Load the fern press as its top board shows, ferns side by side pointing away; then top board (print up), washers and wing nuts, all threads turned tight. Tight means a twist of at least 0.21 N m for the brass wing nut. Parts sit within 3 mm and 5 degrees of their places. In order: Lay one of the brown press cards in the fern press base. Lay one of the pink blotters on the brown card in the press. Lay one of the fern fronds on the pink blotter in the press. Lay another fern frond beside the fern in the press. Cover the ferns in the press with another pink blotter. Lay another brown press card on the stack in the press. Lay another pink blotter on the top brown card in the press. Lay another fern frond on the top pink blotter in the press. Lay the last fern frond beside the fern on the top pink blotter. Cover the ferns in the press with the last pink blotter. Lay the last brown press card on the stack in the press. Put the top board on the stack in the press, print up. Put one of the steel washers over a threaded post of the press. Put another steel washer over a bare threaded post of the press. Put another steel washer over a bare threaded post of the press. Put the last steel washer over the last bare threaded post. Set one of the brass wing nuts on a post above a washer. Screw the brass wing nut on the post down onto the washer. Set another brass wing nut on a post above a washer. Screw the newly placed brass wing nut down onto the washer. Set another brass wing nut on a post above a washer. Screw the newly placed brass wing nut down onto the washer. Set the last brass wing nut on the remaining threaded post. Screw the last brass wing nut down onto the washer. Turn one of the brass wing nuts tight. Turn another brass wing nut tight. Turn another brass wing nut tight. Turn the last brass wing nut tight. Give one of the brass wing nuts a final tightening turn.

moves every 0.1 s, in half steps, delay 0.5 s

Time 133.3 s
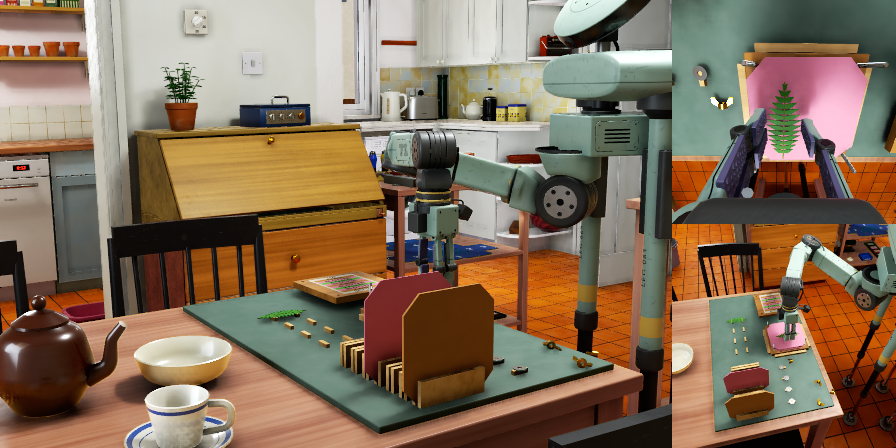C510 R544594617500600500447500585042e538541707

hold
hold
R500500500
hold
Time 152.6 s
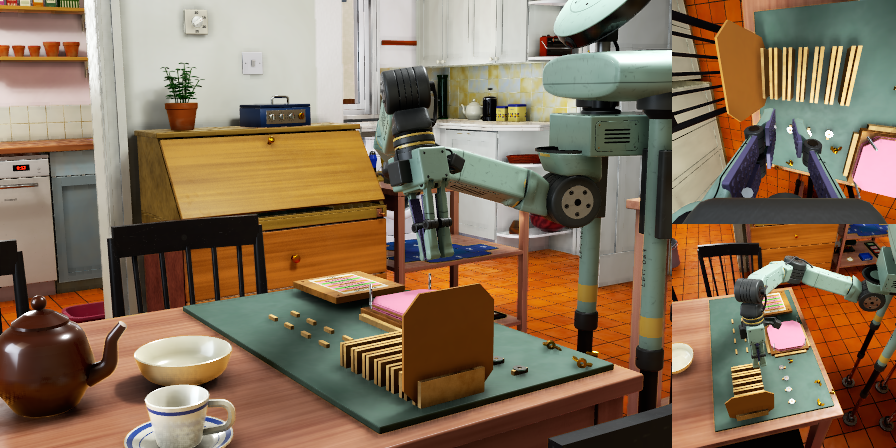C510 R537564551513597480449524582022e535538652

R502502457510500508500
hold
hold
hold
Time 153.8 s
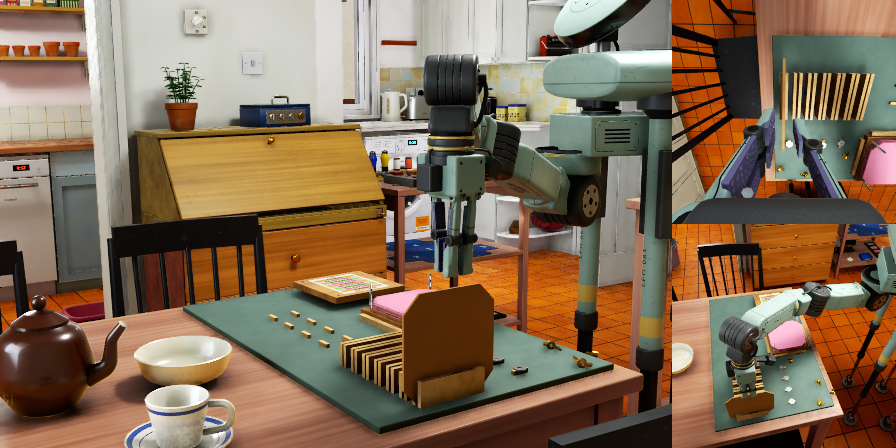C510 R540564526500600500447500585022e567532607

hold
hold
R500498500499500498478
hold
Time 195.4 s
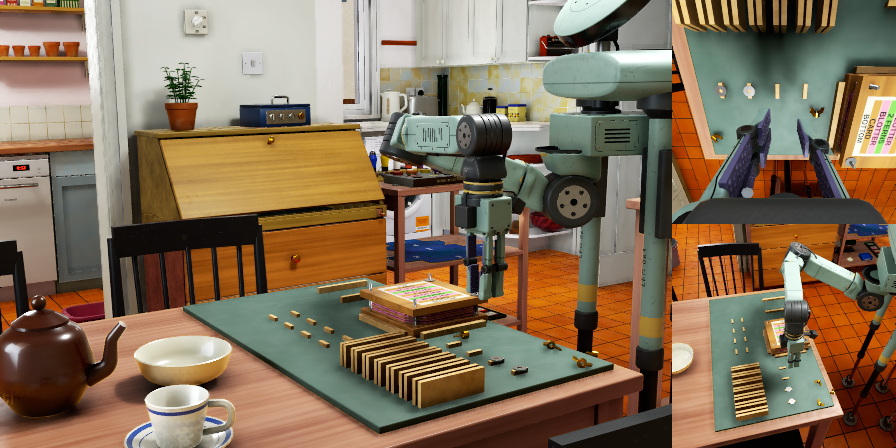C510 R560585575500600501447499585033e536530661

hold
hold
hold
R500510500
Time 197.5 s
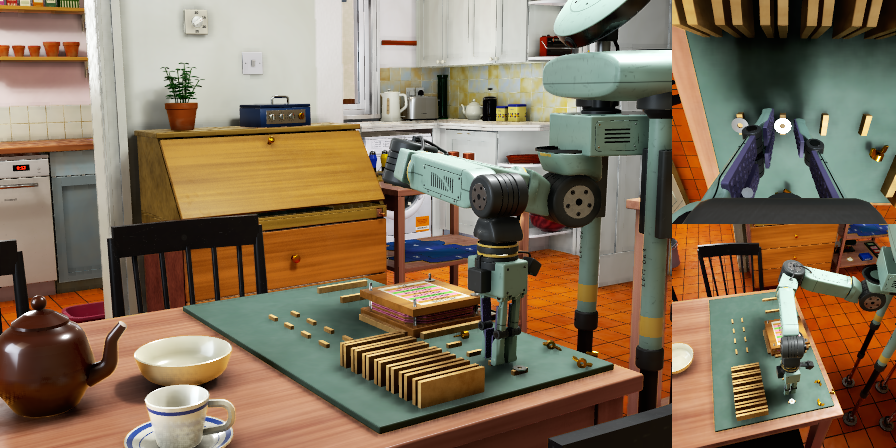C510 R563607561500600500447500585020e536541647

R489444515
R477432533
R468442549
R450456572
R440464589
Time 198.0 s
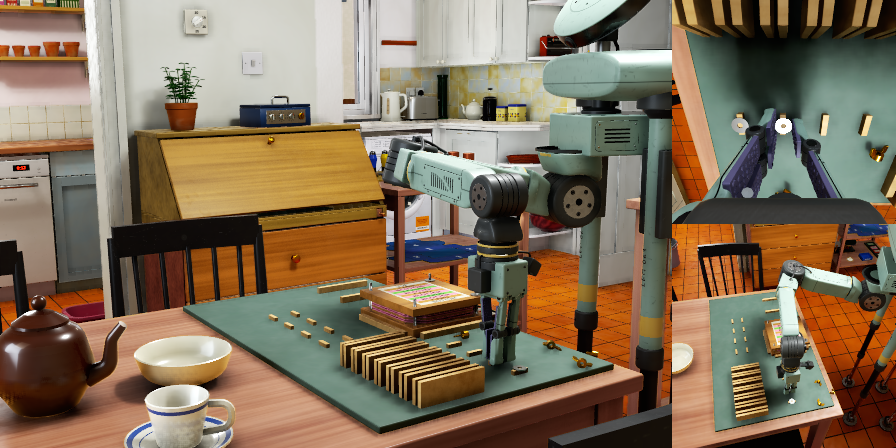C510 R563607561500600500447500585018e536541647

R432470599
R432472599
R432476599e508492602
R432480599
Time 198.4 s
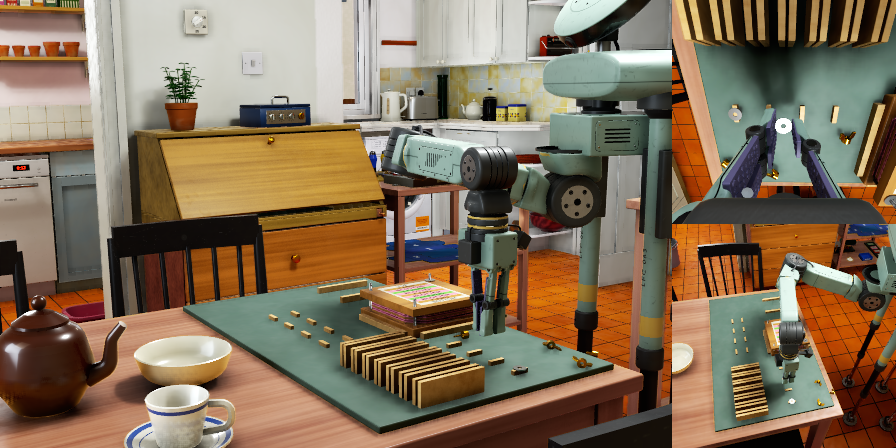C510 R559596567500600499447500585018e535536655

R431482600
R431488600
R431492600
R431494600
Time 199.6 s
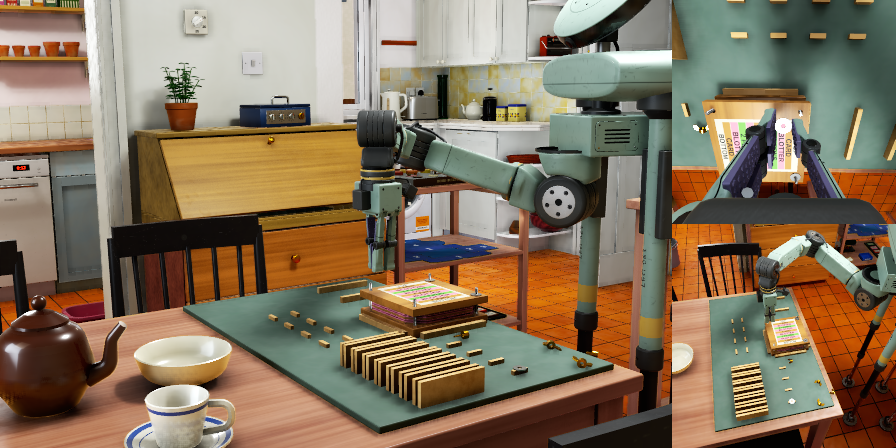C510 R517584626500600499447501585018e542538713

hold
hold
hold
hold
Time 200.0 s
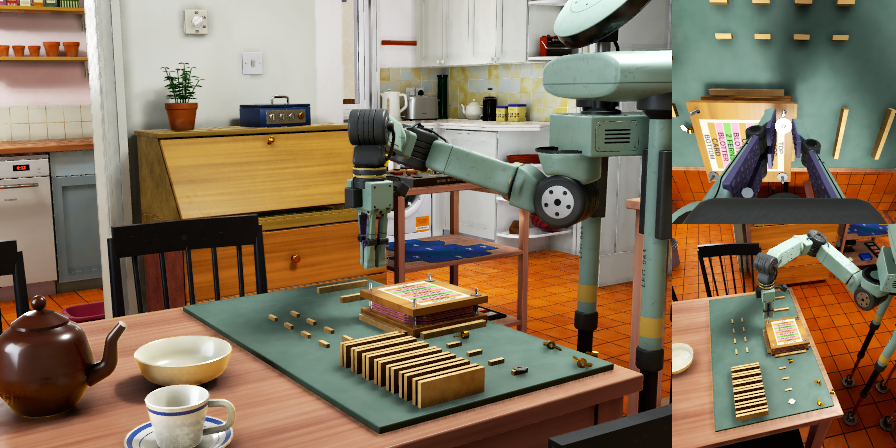C510 R515584629500600500447500585018e543538714

hold
R500502500
R500506500
R500510500
R500512500
R500512500
R500512500
R500512500
R500510500
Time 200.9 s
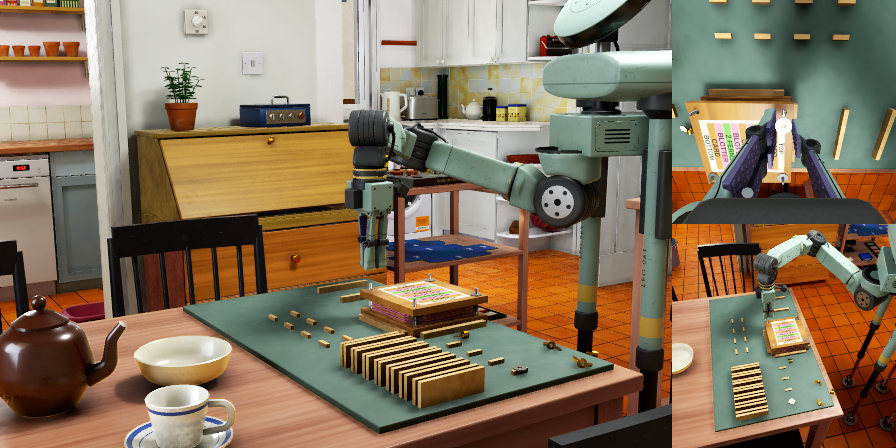C510 R515584629500600500447500585018e542538714

R500510500
R498510501
R498512501
R500512500
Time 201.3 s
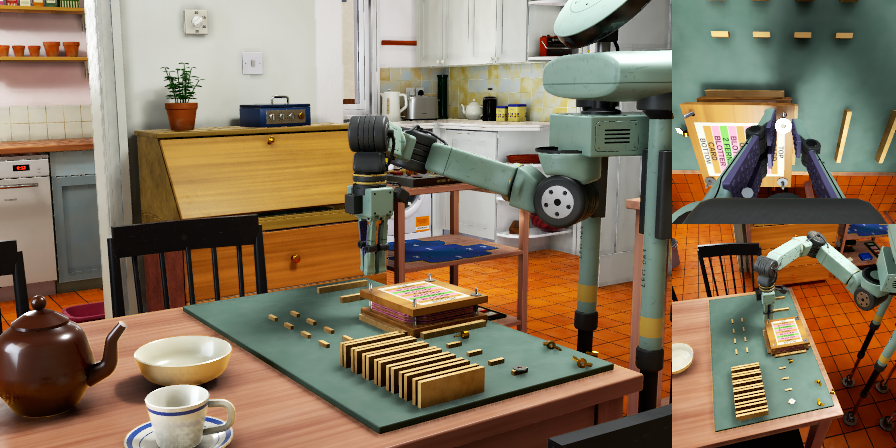C510 R515587629500600500447500585018e542540715

R502512499
R500512500
R500512500
R500510500
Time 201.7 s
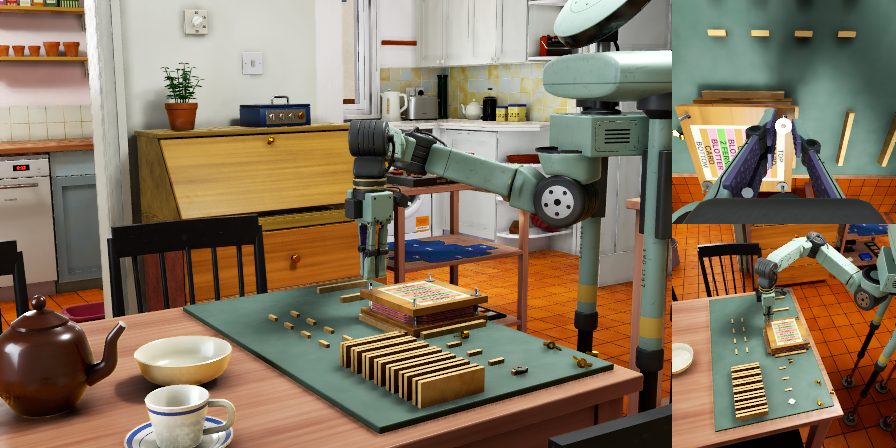C510 R515589629500600500447500585018e542541715

R500510500
R500510500
R500512500
R500512500
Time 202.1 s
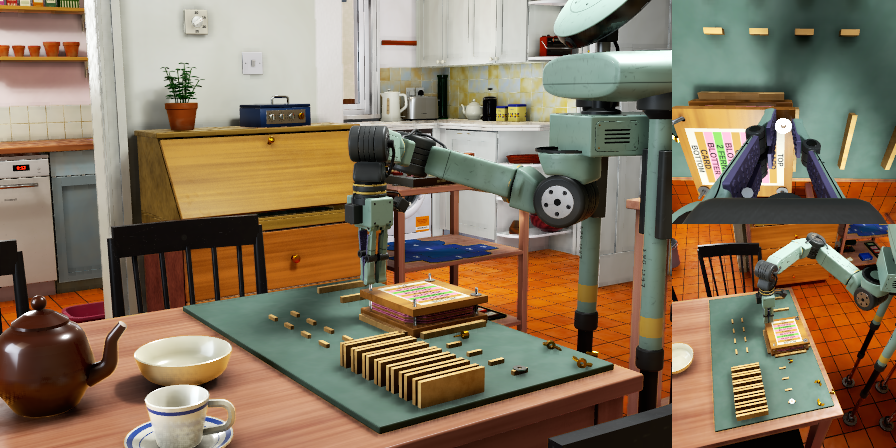C510 R515592629500600500447500585018e542542715

R500510500500500500511
hold
hold
hold
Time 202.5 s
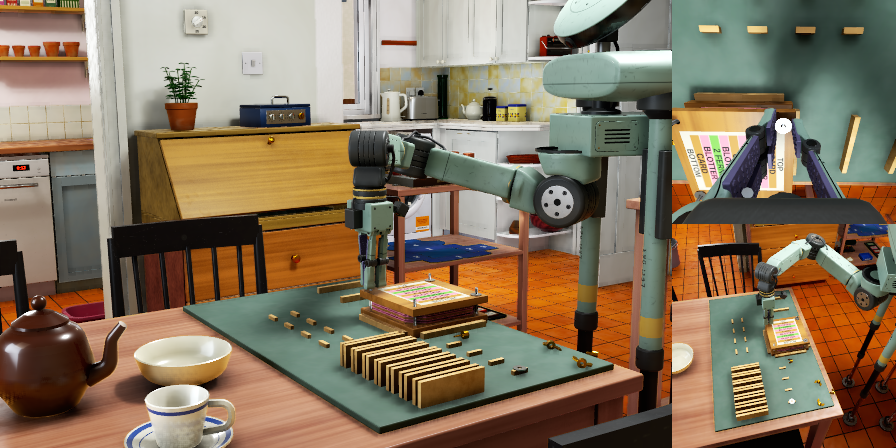C510 R515594629500600500447500585018e542543715

hold
hold
hold
hold
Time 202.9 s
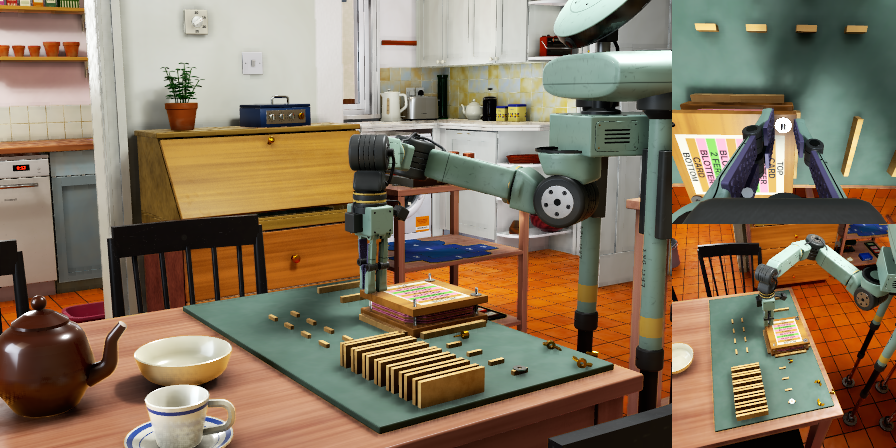C510 R515595629500600500447500585027e542544716

R500482500
R500466500
R504458495
R508464487
R518470473
R529476458
R550486426
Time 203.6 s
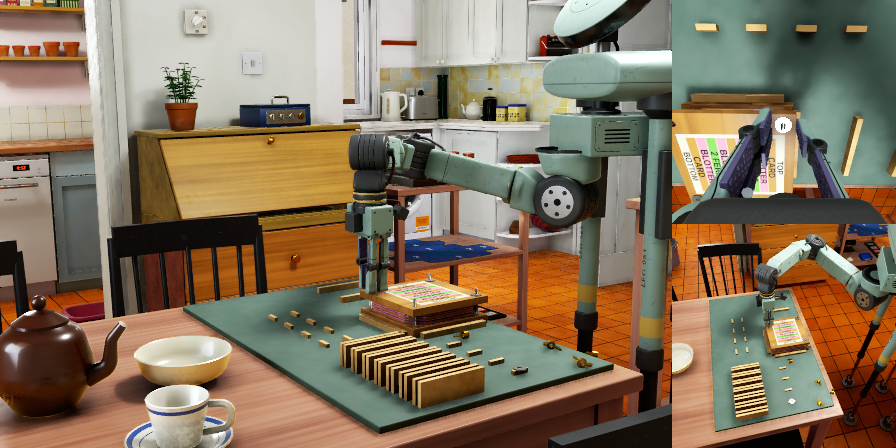C510 R515594629500600500447500585029e542543716

R566496402
R576500386500500500503e474474404
R578500384
R580500385
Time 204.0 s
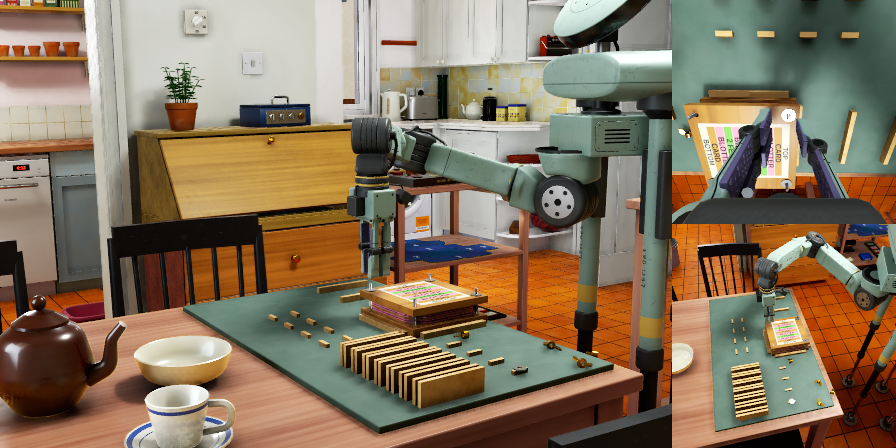C510 R517587627500600500447500585030e541540713

R577502387
R574500387
R576500388
R576498388
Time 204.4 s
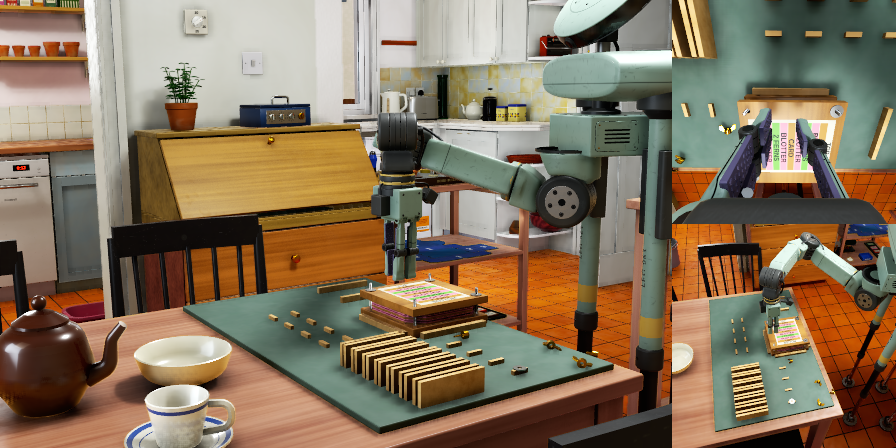C510 R529585609500600500447500585031e537535698

R577500387
R576502388
R570510395
R553530419
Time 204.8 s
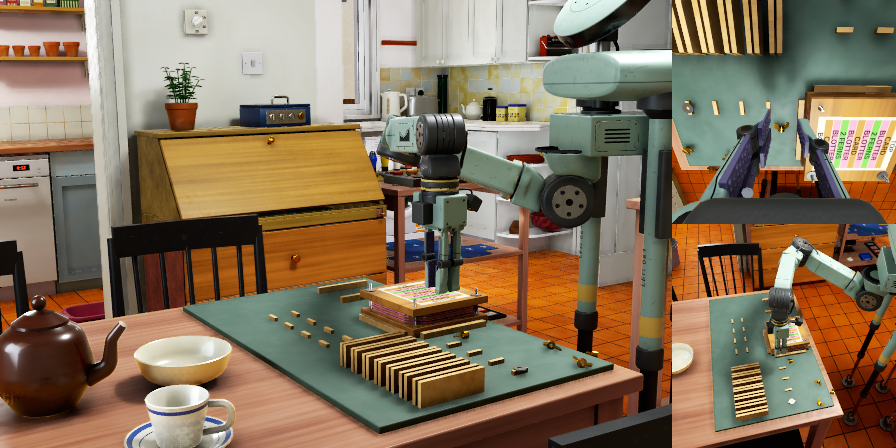C510 R545585586500600500447500585032e535532675

R532556448
R516574474
R507576485
R503552493
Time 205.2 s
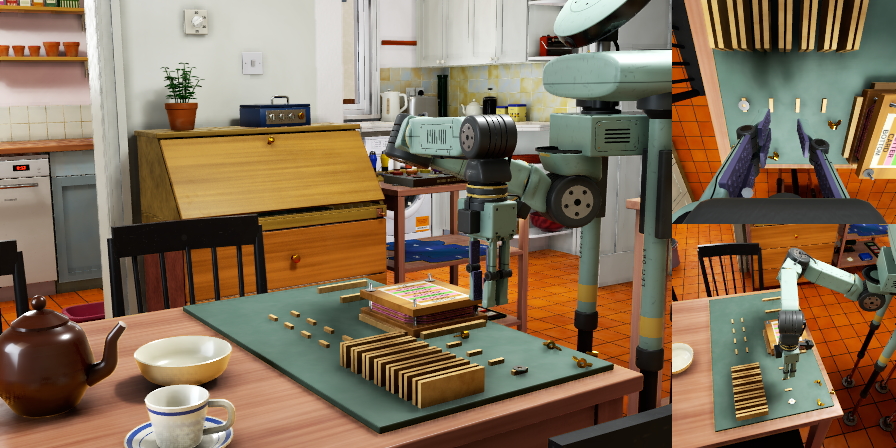C510 R561585563500600501447499585032e538530650

R500522497
hold
hold
hold
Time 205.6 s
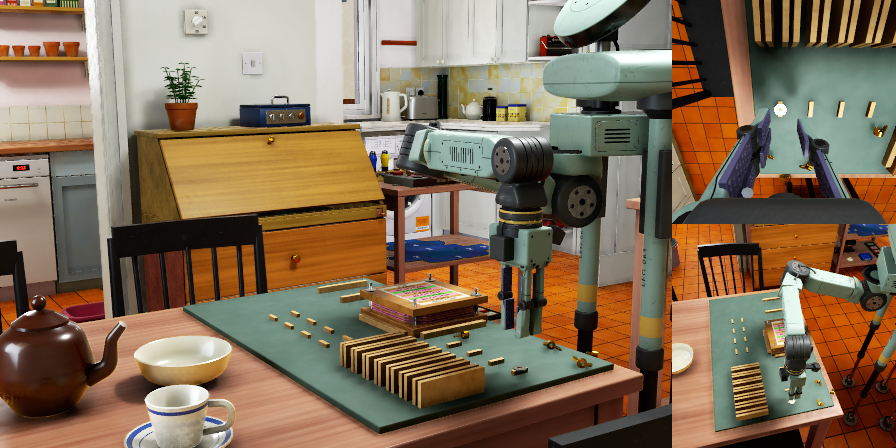C510 R569595550500600501448499585033e542535636

hold
R500510500
R501520502
R500524503
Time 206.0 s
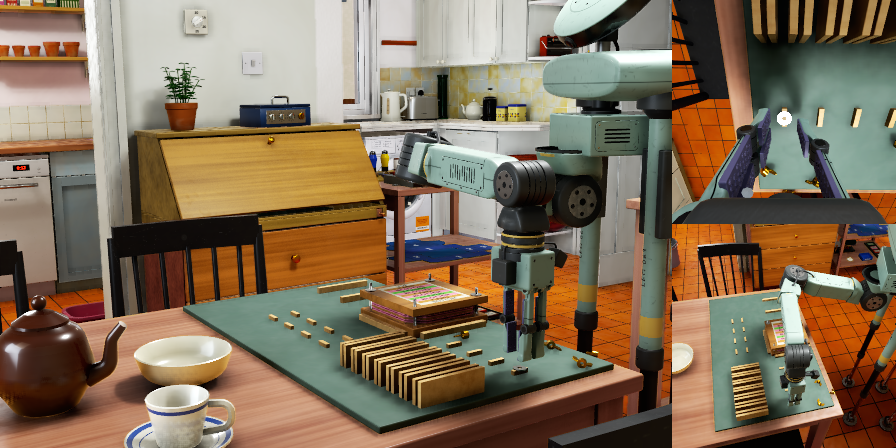C510 R570601550500600500447500585033e541538635

R498520501
R498518501
R500516500
hold
hold
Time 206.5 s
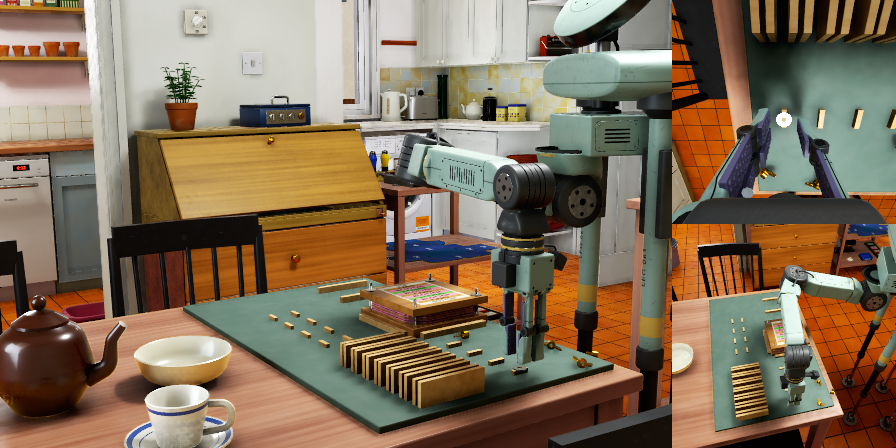C510 R570603550500600500447500585033e541539635

hold
R500500500500500500481
hold
hold
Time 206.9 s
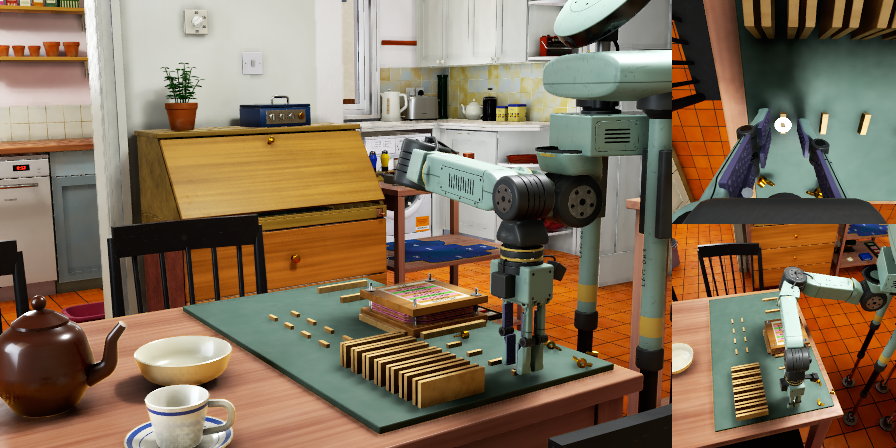C510 R570607550500600500447500585032e540541635

hold
hold
hold
hold
hold
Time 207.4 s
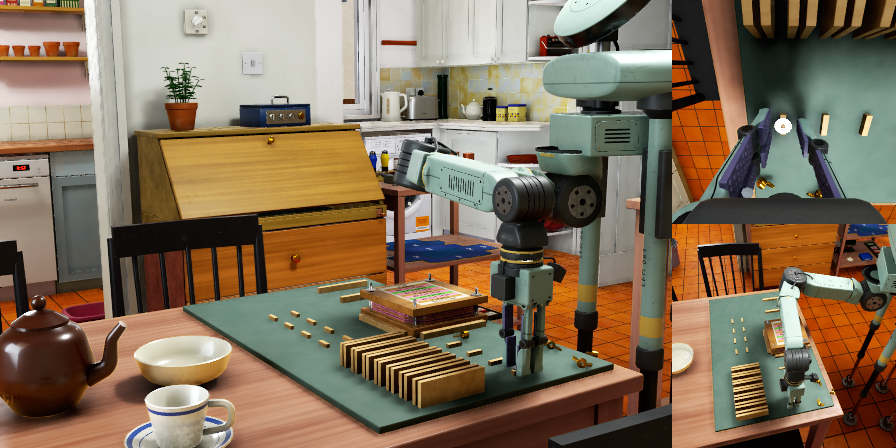C510 R570607550500600500447500585029e540541635

hold
hold
R495470506
R487442516
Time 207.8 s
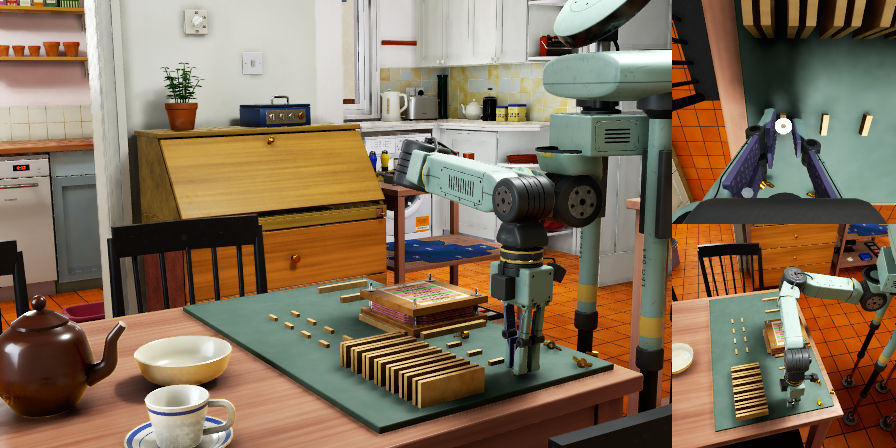C510 R570607550500600500447500585018e540541635

R475426537e495456542
R462436554
R445446575
R437456591
R429462601
R426468603
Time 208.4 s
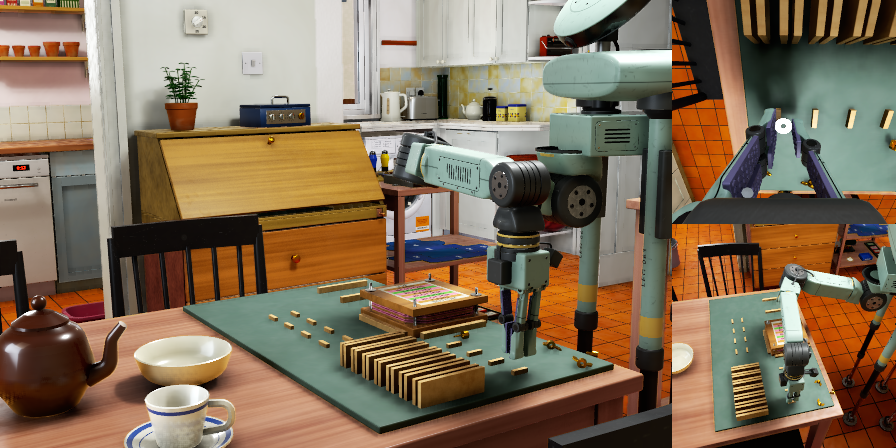C510 R568600552500600500447500585018e540539637

R426478601
R425484602
R424490604
R430492598
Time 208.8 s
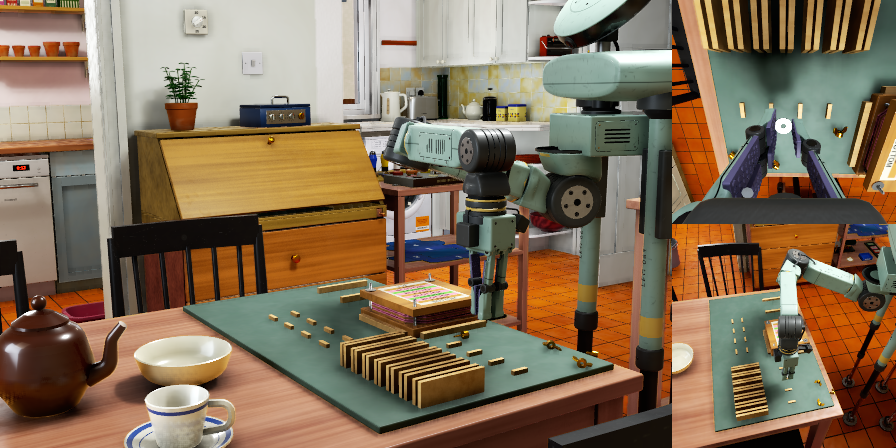C510 R557589568500600499447501585018e537532653

R456496565
R481498525
hold
hold
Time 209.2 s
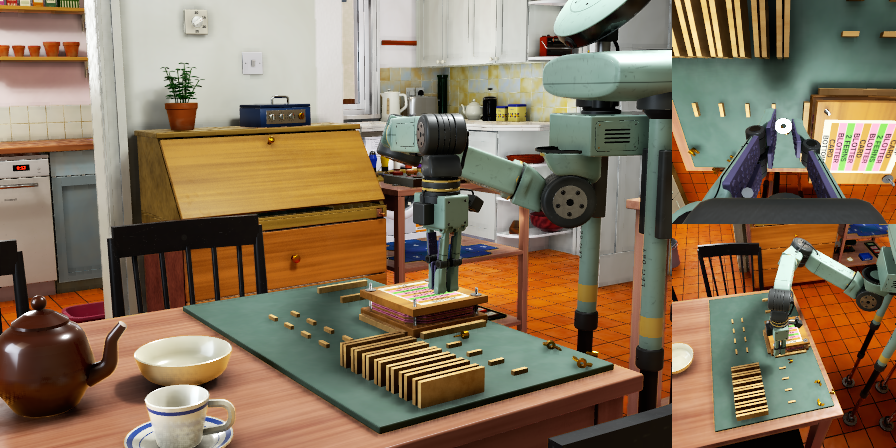C510 R542585588500600499447501585018e535531676

hold
hold
hold
hold
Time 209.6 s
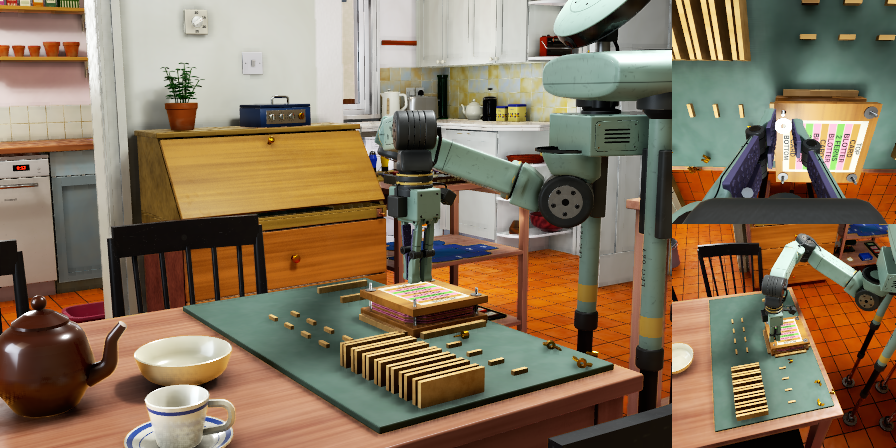C510 R534584599500600500447500585018e536533690

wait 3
R500502500
R500506500
R500512500
R500512500
R500512500
R501512502
R501514502
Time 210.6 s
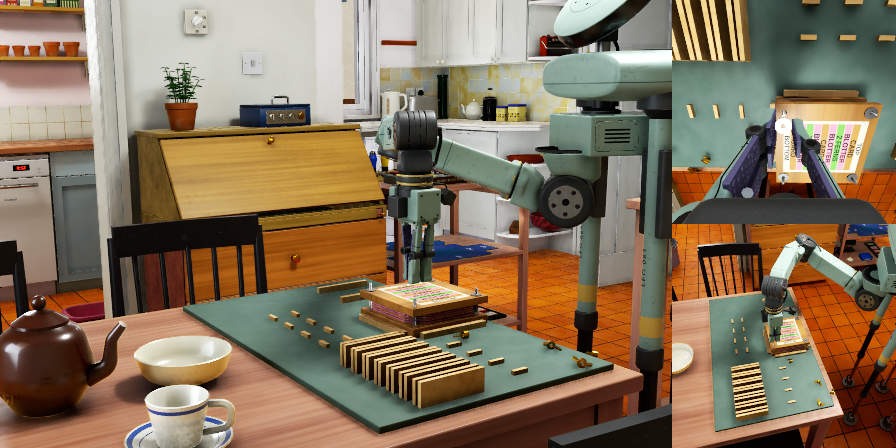C510 R534584599500600500447500585018e536533689

R500514500
R500512500
R500510500
R500512500
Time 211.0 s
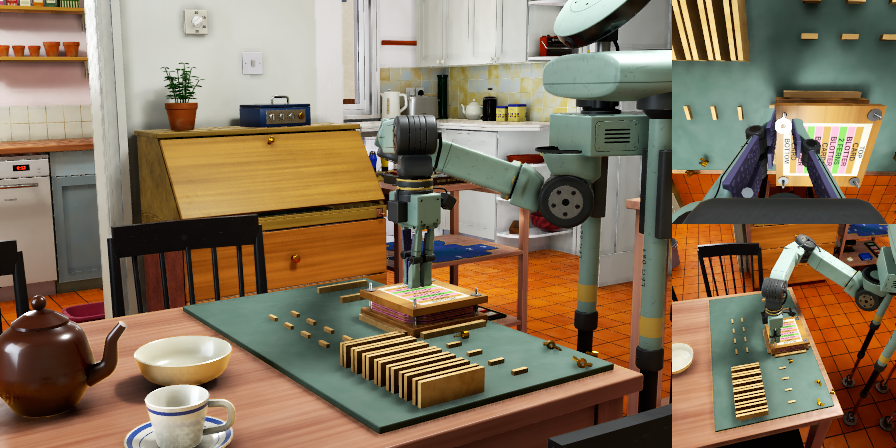C510 R534586599500600500447500585018e535534689

R500512500
R500512500
R500512500
R500512500
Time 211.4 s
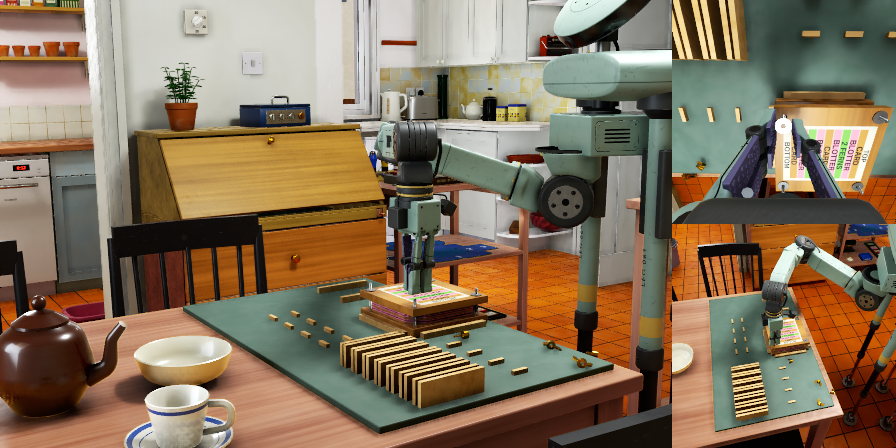C510 R534589599500600500447500585018e535535690

R500512500
R500512500
R500512500
R500510500500500500511
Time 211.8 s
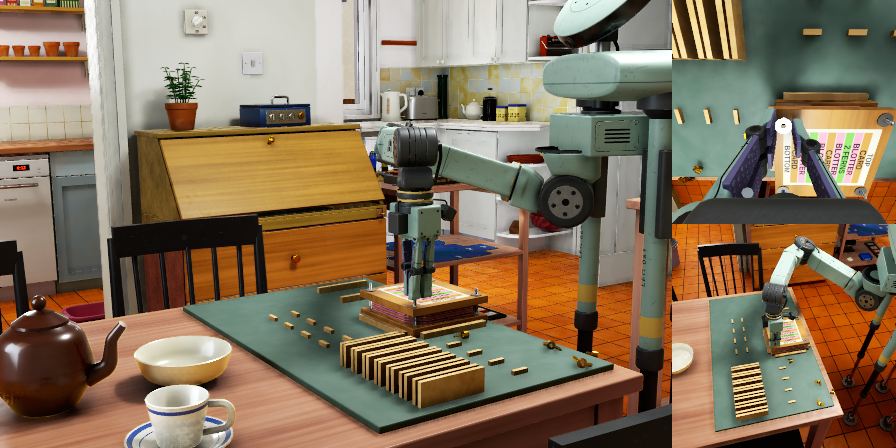C510 R534591599500600500447500585018e534536690

hold
hold
hold
hold
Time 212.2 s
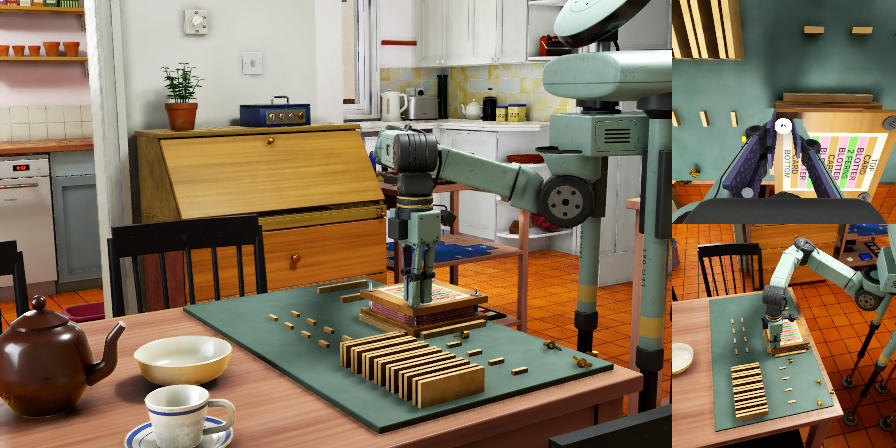C510 R534594599500600500447500585018e534537690

hold
hold
hold
R500484500
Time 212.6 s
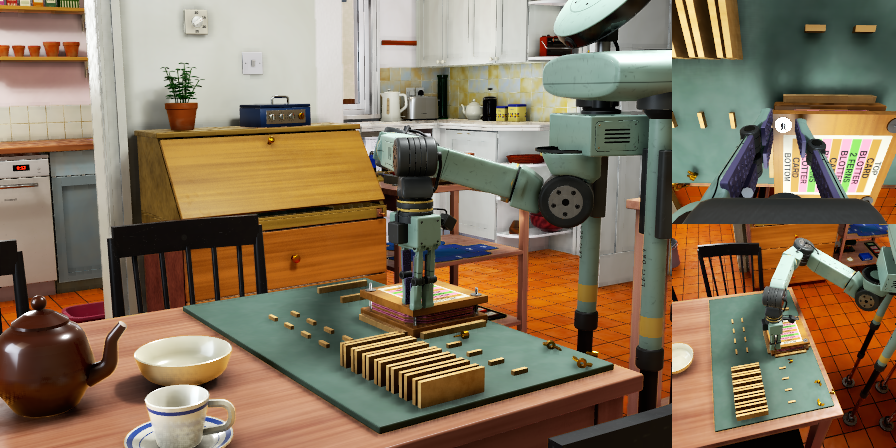C510 R534595599500600500447500585030e534538690

R502468499500506500500
R517466493503528500500
R537478484504556499497
R555490474506582498500e501480463
R564496470506600498500e501482456
R567498467506606498500e494500450
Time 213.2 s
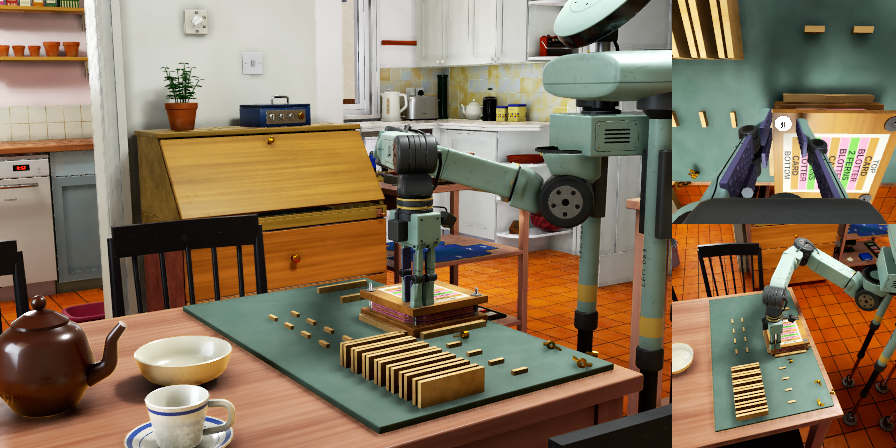C510 R534593599500600500448500585029e534538690

R569498469507608500497e499492450
R569498469508610501500e498500445
R567498470510608503500e503494444
R567498467510608503500e500502441
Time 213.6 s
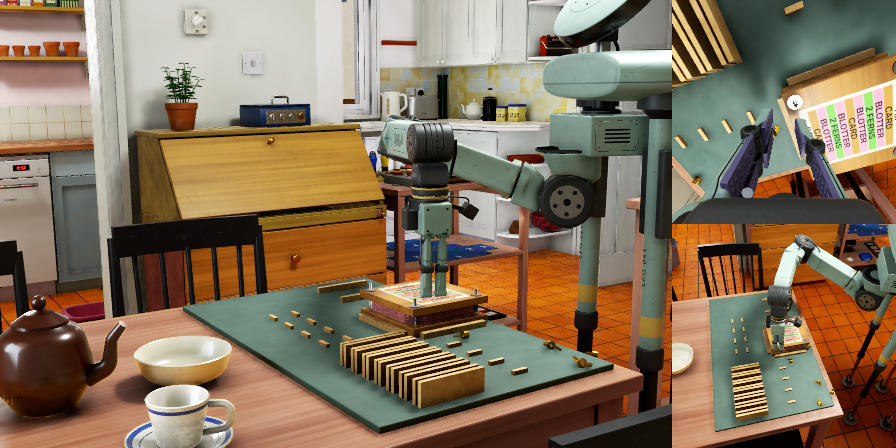C510 R542589596501600503488497599027e535532685

R569498469511608505496e506492442
R569498469512608506500e507496441
R569498469512608506500e510494441
R566500468513606508500e506510439
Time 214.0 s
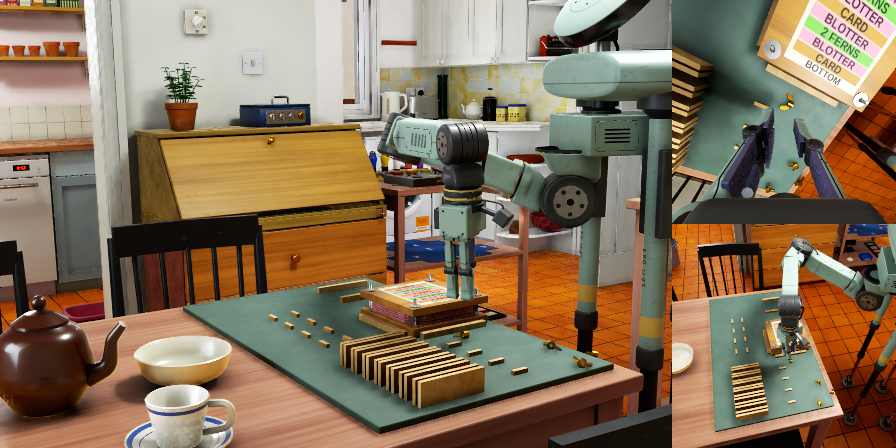C510 R556588589504600507560492580024e535531675

R561506469511598509500e510502444
R553524475510578508500e507510451
R541544481506554505500e500528461
R528566488504526502500e491548470
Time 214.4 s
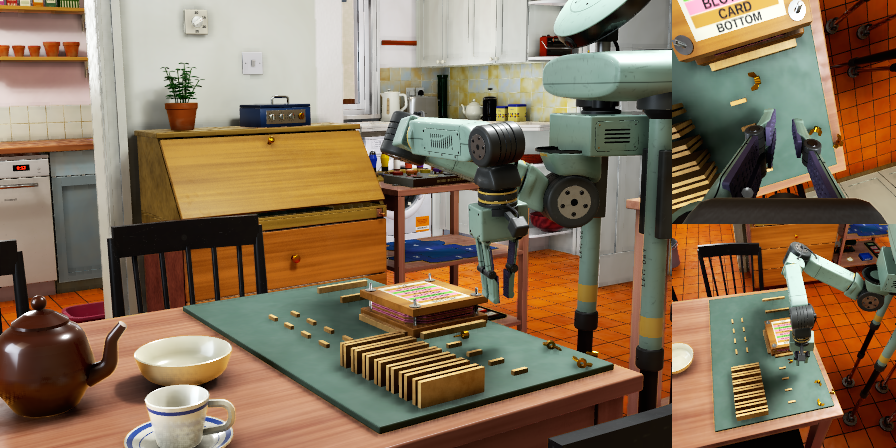C510 R570588583506599512598492516020e536530663

R519574492
R511552495
hold
hold
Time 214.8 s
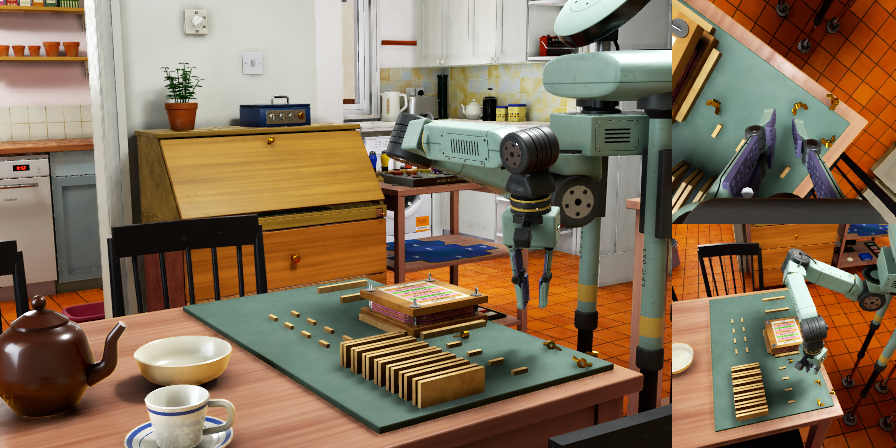C510 R582591577508599515590499456020e538530651

hold
hold
hold
hold
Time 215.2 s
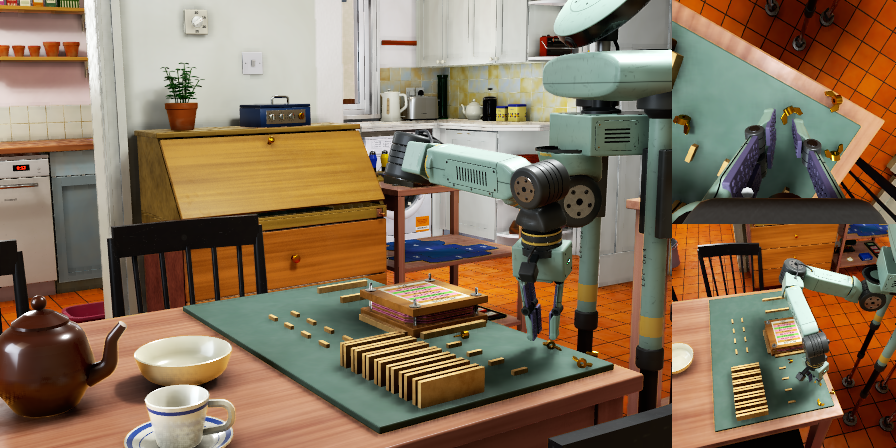C510 R585603576509598516586500449020e537538646

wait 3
R500506500
R500512500
R500516500
R500516500
R500514500
R500514500
R500512500
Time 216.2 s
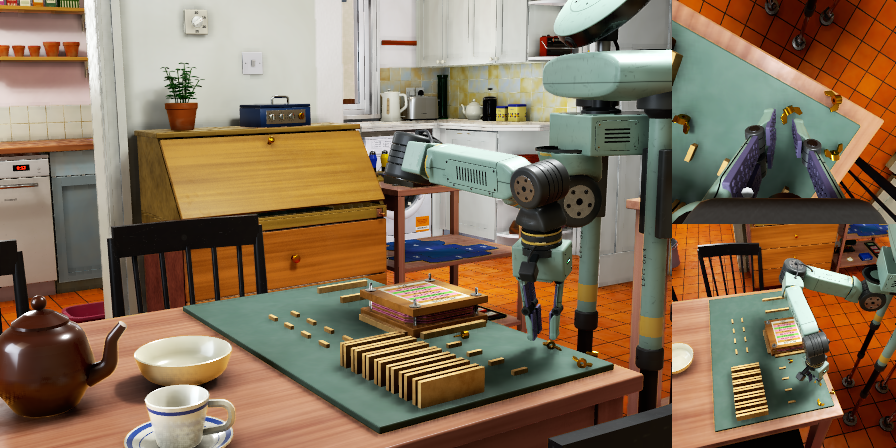C510 R585603576509598515586500450020e537538646

R500508500
R500504500
hold
R500500500500500500488
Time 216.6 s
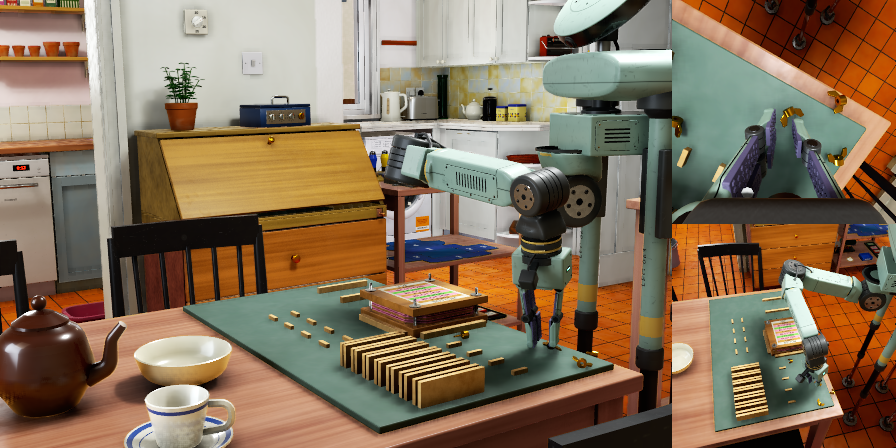C510 R585606576509598515586500450020e537540646

hold
hold
hold
hold
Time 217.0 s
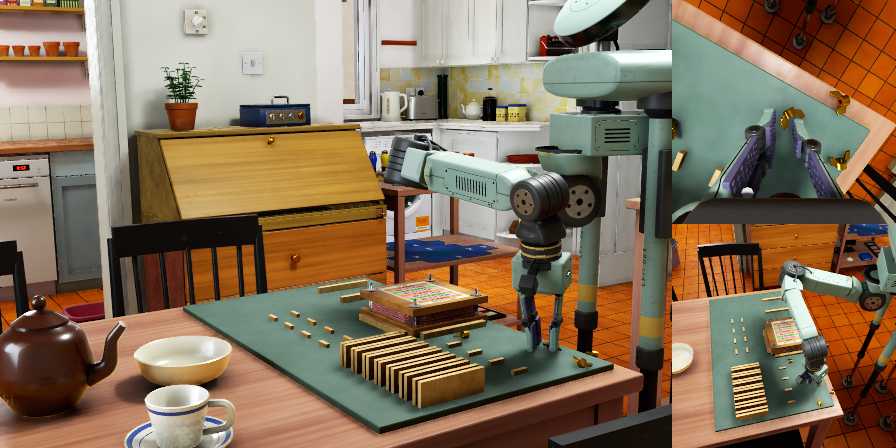C510 R585608576509598515586500450020e536541646

hold
R500500500500500500497
hold
hold
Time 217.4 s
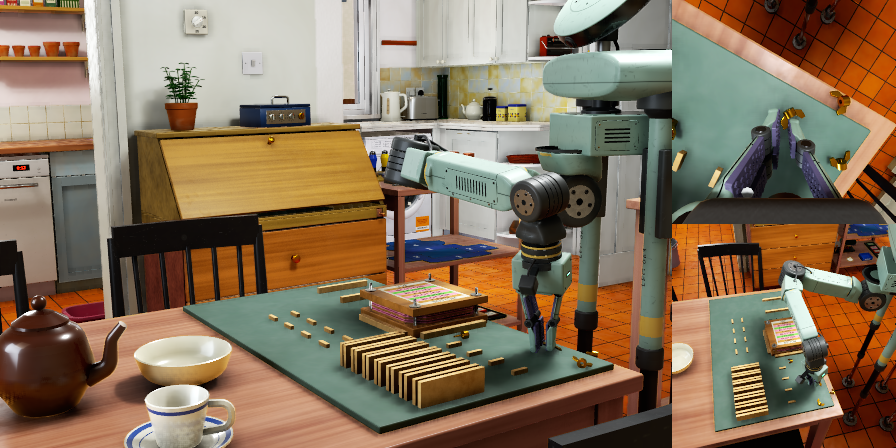C510 R585608576509598515586500450009e536541646

hold
hold
R500474500
R496448505497498500500
R482436520486492498500
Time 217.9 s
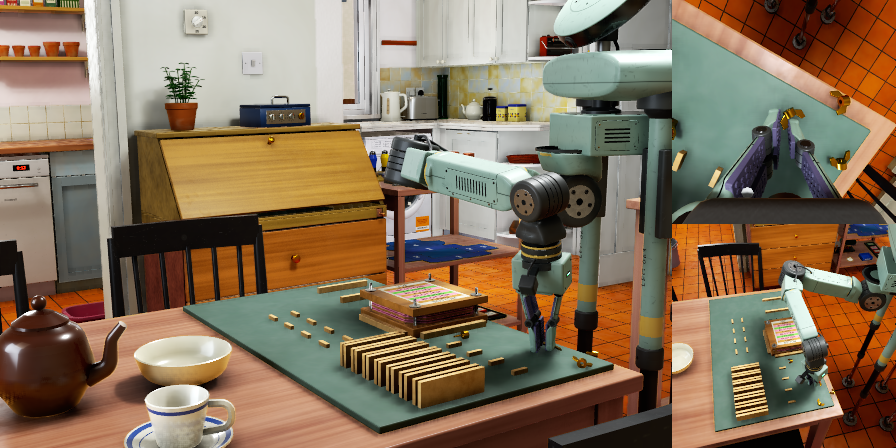C510 R585608576509598515586500450008e536541646

R464444540477486494500
R445454558465480493500
R434460573458476493500
R427464581454474493500e490572691
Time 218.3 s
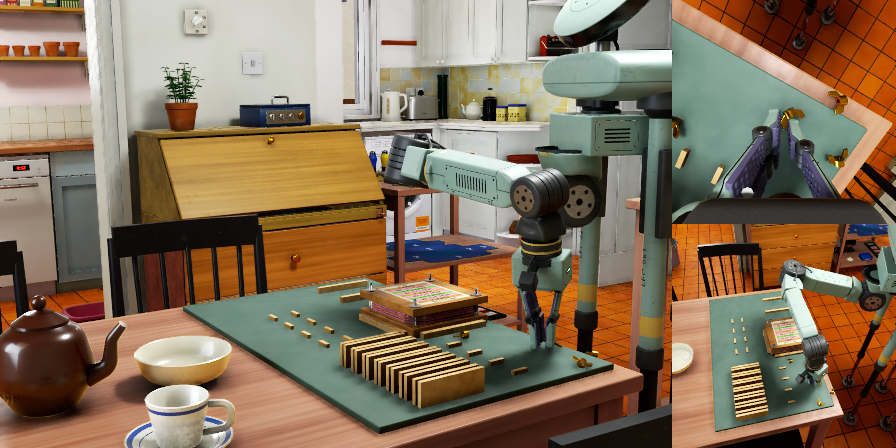C510 R585605576509598515586500450008e537540646

R427466581453474496500
R425472582450474498500
R424476583448476500500
R424486580447478501500
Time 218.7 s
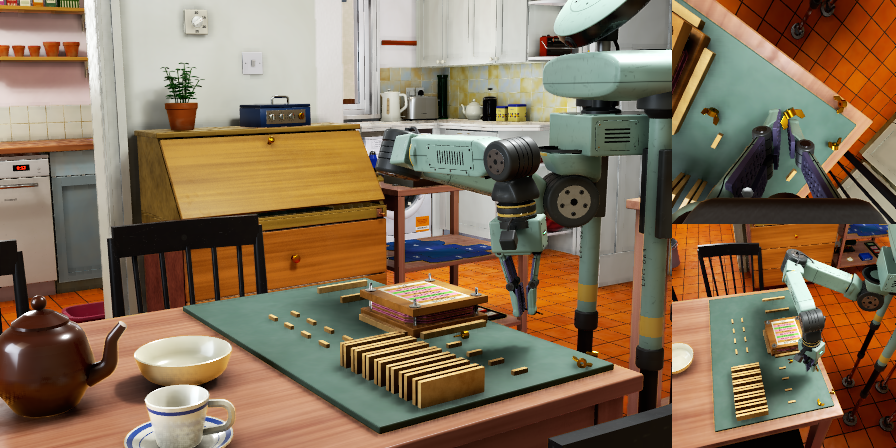C510 R577594585512599497591488461008e533538664

R423492581443478503500
R425500582443480506500
R425506582443484506500
R424512583441486507500
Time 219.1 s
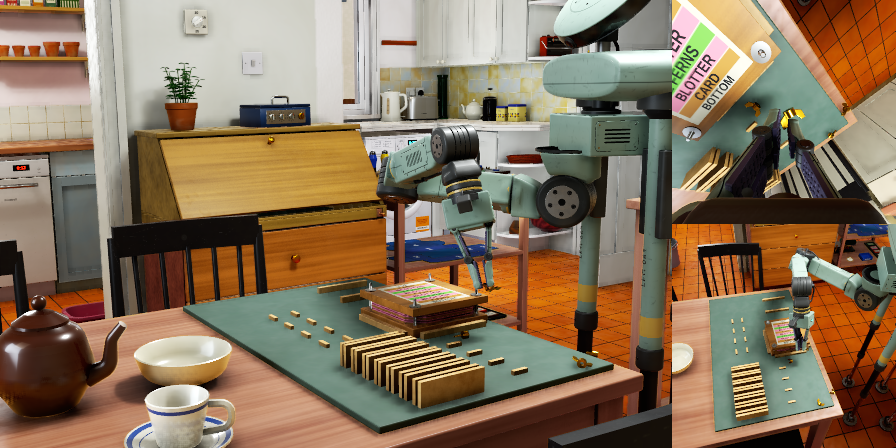C510 R564587599517594469596477482008e534555703

R425514582443486509500
R436514569450490508500
R449516556459492507500
R472518530478496503500
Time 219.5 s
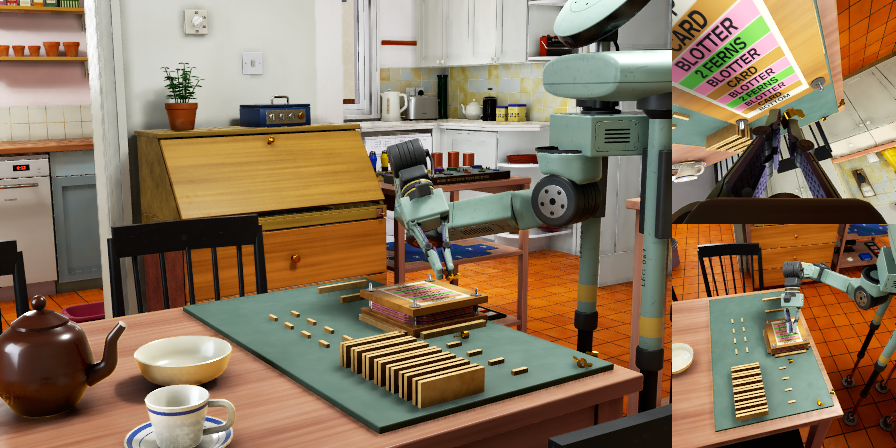C510 R546585618523572434597477509008e552586729

R490516510
R499510498
hold
hold
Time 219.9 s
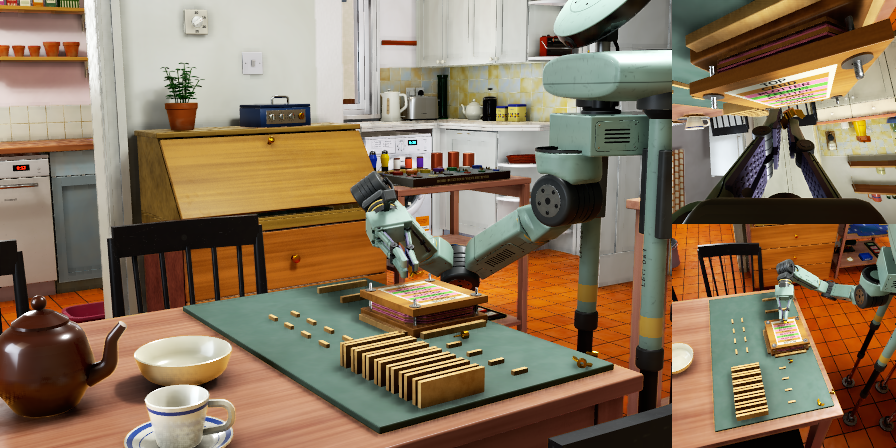C510 R532588634526542413597488523008e572614732

hold
R500504500
R500508500
R500512500
